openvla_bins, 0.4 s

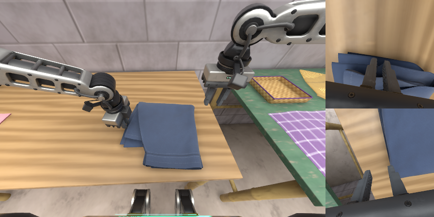R 171 -24 369, 0 67 74, -100 -3 3, 33. L -160 66 465, 1 60 80, 14 -80 59, 13. Base. Head 0 48. Camera 1235, 0 -67 -74

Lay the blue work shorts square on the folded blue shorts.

128 128 128 128 128 128 75 128 125 131 136 129 128 12 128 128 128 128 128
